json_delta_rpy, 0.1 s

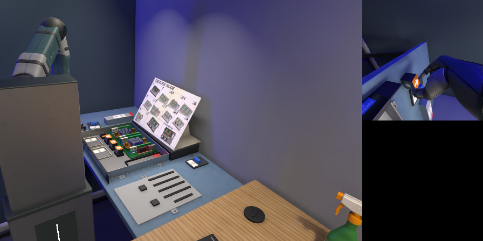R 439 -285 903, 4 -60 -80, 100 7 0, 25, tips 16 19 124, 15 74 125, 6 44 74. Base. Camera -909 108 1548, 69 -60 -40, -62 -78 9

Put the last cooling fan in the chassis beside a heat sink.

{"arm": {"position": {"x": -0.2, "y": 0.0, "z": -1.8}, "rotation": {"roll": -1.4, "pitch": -0.1, "yaw": 1.0}}}
